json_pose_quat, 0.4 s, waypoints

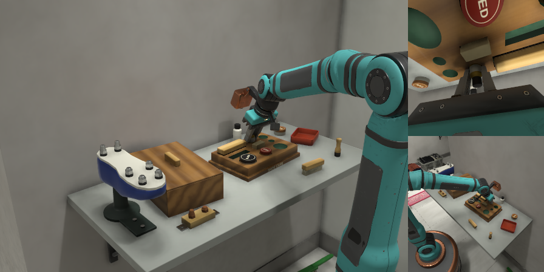R 633 -10 62, 43 10 -89, -24 97 0, 24. Camera -588 658 640, 86 -34 -38, -38 -92 -2
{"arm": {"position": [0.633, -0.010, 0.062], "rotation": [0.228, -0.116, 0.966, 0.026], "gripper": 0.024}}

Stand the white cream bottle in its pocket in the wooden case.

{"arm": {"position": [0.633, -0.009, 0.063], "rotation": [0.227, -0.116, 0.967, 0.026], "gripper": 0.040}}
